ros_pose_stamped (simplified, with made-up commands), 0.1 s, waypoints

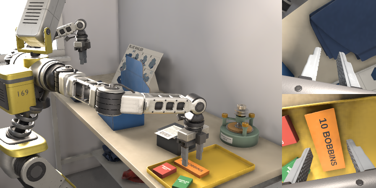R 271 -650 42, 0 0 -100, 100 -9 0, 62. L 461 281 226, 1 -1 -100, 86 52 0, 30. Base. Camera -563 -1255 612, 66 68 -31, 72 -70 0
right_pose: {position: {x: 0.2708, y: -0.6504, z: 0.0423}, orientation: {x: 0.740, y: 0.673, z: 0.002, w: 0.000}}
right_gripper: {position: 0.0619}
left_pose: {position: {x: 0.4614, y: 0.2813, z: 0.2258}, orientation: {x: 0.491, y: 0.871, z: -0.001, w: 0.006}}
left_gripper: {position: 0.0297}
base: {forward: 0.0000, left: 0.0000, turn_left: 0.000}

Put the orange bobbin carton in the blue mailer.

right_pose: {position: {x: 0.2705, y: -0.6496, z: 0.0174}, orientation: {x: 0.740, y: 0.673, z: -0.003, w: 0.001}}
left_pose: {position: {x: 0.4615, y: 0.2814, z: 0.2257}, orientation: {x: 0.489, y: 0.872, z: -0.003, w: 0.003}}
base: {forward: 0.0001, left: 0.0001, turn_left: 0.000}
